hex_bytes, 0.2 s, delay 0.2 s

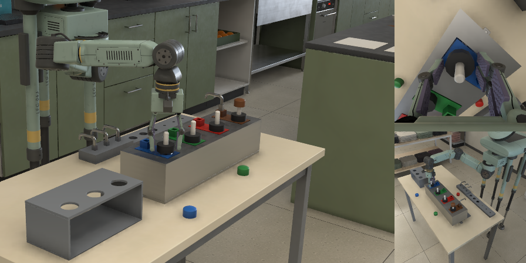R -57 609 1678, 0 100 0, -100 0 -6, 58. Base. Camera 753, 2 32 95, 100 -5 0

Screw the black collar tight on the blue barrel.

80080080080480030484C800800800
